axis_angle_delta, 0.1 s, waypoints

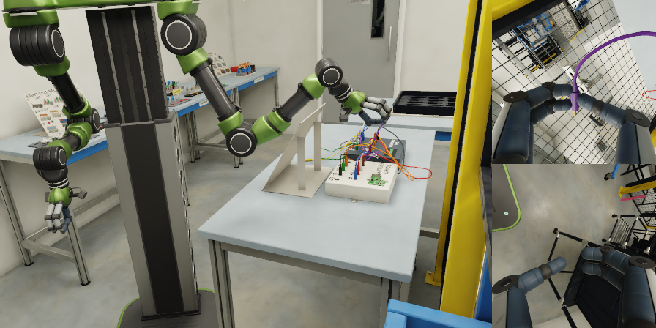R 257 -220 907, 55 0 -84, 84 0 55, 20, tips 0 -19 129, 12 18 130, -12 18 131. L 233 816 1167, 47 75 -47, -73 3 -68, 5, tips 0 13 128, 12 -10 131, -12 -9 130. Base. Camera 1354 317 1505, -93 5 -36, 8 99 -7

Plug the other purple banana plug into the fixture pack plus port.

right position: 0.1 0.1 0.0; rotation: -0.10 -0.94 0.32 0.1; gripper: 2.1; thumb: 0.0 0.0 0.0; index: 0.0 0.1 0.0; middle: 0.0 -0.1 0.0
left position: -0.1 -0.8 1.8; rotation: 0.52 -0.79 0.33 6.7; gripper: 0.0; thumb: 0.0 -0.6 -0.3; index: 0.0 0.7 -0.3; middle: 0.0 0.5 -0.2
base: 0.0 0.0 0.0
